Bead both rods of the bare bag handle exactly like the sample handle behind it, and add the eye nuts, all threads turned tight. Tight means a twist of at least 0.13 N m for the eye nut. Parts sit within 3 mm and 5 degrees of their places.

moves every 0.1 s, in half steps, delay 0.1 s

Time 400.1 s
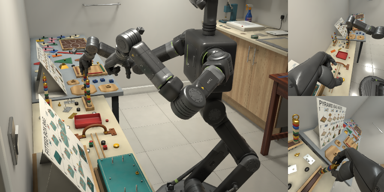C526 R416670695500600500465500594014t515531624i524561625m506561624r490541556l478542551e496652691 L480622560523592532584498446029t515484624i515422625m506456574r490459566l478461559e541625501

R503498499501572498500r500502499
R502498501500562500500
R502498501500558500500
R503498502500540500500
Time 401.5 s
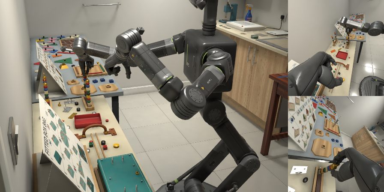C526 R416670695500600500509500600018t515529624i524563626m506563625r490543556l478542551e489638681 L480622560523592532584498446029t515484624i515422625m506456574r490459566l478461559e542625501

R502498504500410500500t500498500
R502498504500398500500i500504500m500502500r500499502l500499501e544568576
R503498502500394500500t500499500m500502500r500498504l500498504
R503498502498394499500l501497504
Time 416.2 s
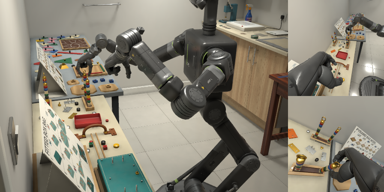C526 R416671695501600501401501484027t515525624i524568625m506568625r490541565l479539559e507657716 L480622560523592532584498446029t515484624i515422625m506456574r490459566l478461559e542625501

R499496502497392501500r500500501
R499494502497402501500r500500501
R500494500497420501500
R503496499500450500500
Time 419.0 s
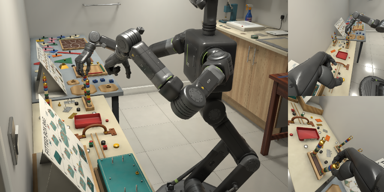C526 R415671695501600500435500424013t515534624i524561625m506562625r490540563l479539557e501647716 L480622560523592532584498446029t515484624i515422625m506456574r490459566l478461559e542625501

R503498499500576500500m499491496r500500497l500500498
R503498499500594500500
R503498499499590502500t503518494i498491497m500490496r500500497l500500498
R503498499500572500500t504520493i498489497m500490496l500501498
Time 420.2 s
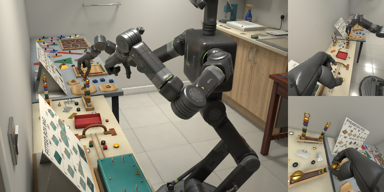C526 R416671695499600500411500545011t513534624i525559625m506562625r490542556l478542551e504658707 L480622560523592532584498446029t515484624i515422625m506456574r490459566l478461559e542625501

R502498501500558500500
R502498501500556500500
R502498501500556500500
R502498501500556500500
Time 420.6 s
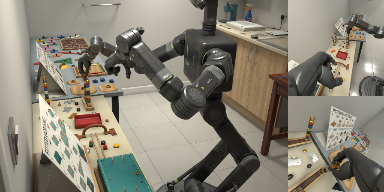C526 R416671695500600500435500576011t513534624i525559625m506562625r490543556l478542551e499655699 L480622560523592532584498446029t515484624i515422625m506456574r490459566l478461559e542625501

R502498501500552500500t508523491i497488495
R502498501501546498500
R502498501501530498500
hold
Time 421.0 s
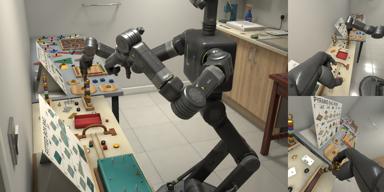C526 R415671694500600500460500592011t513534624i524559625m506562625r490543556l478542551e496652693 L480622560523592532584498446029t515484624i515422625m506456574r490459566l478461559e542625501

hold
hold
Rt509524491
hold
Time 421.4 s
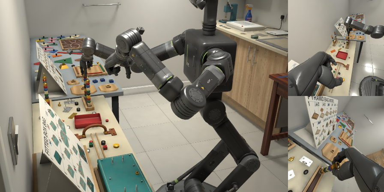C526 R415671694500600501465500594011t513534624i524559625m506562625r490543556l478542551e495651692 L480622560523592532584498446029t515484624i515422625m506456574r490459566l478461559e542625501

R502498501500508500500
R502498501499518502500
R502498501499524502500
R503498502500524500500t510524490
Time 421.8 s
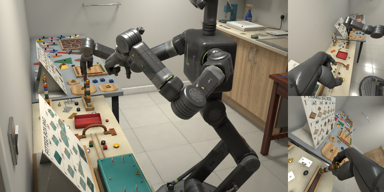C526 R415671694500600500472500596011t513534624i524559625m506562625r490543556l478542551e495650690 L480622560523592532584498446029t515484624i515422625m506456574r490459566l478461559e542625501

R503498502500516500500
R503496502500508500500
hold
hold
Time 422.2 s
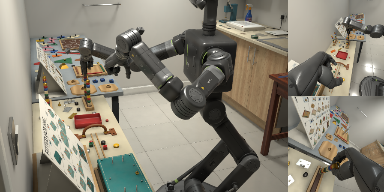C526 R416671694500600500481500598011t514534624i524559625m506562625r490543556l478542551e493648688 L480622560523592532584498446029t515484624i515422625m506456574r490459566l478461559e542625501

hold
hold
hold
R501496503
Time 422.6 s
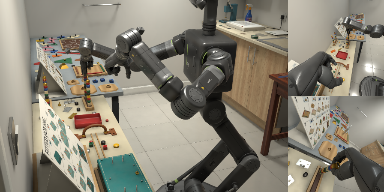C526 R416671694500600500481500598011t515534624i525559625m506562625r490543556l478542551e493648688 L480622560523592532584498446029t515484624i515422625m506456574r490459566l478461559e542625501

hold
R502496504
hold
hold
hold
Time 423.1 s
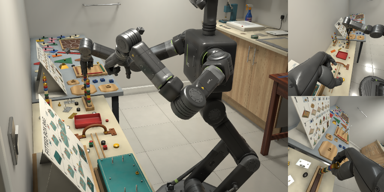C526 R415671695500600500481500598011t515534624i525559625m506562625r490543556l478542551e493648688 L480622560523592532584498446029t515484624i515422625m506456574r490459566l478461559e542625501

R502496501500514500500
R502496501500526500500
R502496501500532500500
R503496502500528500500
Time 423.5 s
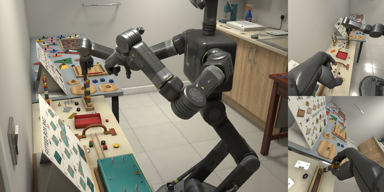C526 R415671695500600500494500600011t515534624i525559625m506562625r490543556l478542551e492644685 L480622560523592532584498446029t515484624i515422625m506456574r490459566l478461559e542625501

R503496502500518500500t509524491i497487495m499487494
hold
hold
R501496503500510500500
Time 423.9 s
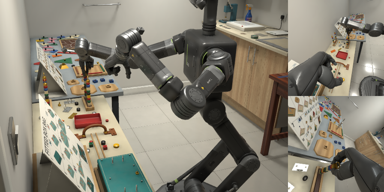C526 R416671695500600500502500600011t515534624i525559625m505561625r490543556l478542551e491642684 L480622560523592532584498446029t515484624i515422625m506456574r490459566l478461559e542625501

R501496503500520500500
R502496501499524502500
R503496502499522502500
R503496502500514500500
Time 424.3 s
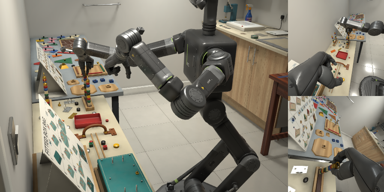C526 R415671695500600500513500599011t515534624i525559625m505561625r490543556l478542551e489638681 L480622560523592532584498446029t515484624i515422625m506456574r490459566l478461559e542625501

hold
hold
hold
hold
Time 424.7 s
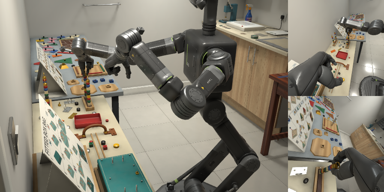C526 R415671695500600500517500598011t516534624i525559625m505561625r490543556l478542551e489635680 L480622560523592532584498446029t515484624i515422625m506456574r490459566l478461559e542625501

hold
Rt505516494i497491497m501492496
R503496502500500500500t501504499i499498499m500498499
Rt500499500i500501500m500501500
R503498502500498500500t500499500i500501500m499501500
Rt501499500i500502500m500502500
